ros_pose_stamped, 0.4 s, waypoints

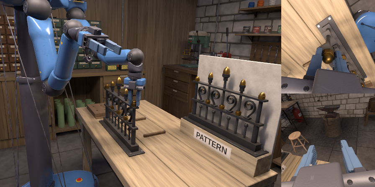R 493 -496 527, 79 -54 -29, -56 -83 0, 54. L 537 -210 260, 0 0 -100, -99 17 0, 27. Base. Camera 676 -1213 573, -11 96 -25, 99 12 3
right_pose: {position: {x: 0.4926, y: -0.4955, z: 0.5268}, orientation: {x: 0.767, y: -0.237, z: 0.570, w: 0.176}}
right_gripper: {position: 0.0543}
left_pose: {position: {x: 0.5366, y: -0.2105, z: 0.2596}, orientation: {x: 0.644, y: -0.765, z: 0.000, w: 0.002}}
left_gripper: {position: 0.0270}
base: {forward: 0.0000, left: 0.0000, turn_left: 0.000}

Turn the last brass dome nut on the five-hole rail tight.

right_pose: {position: {x: 0.4928, y: -0.4957, z: 0.5267}, orientation: {x: 0.767, y: -0.236, z: 0.570, w: 0.176}}
left_pose: {position: {x: 0.5360, y: -0.2111, z: 0.2592}, orientation: {x: 0.273, y: -0.962, z: 0.004, w: 0.002}}
left_gripper: {position: 0.0195}
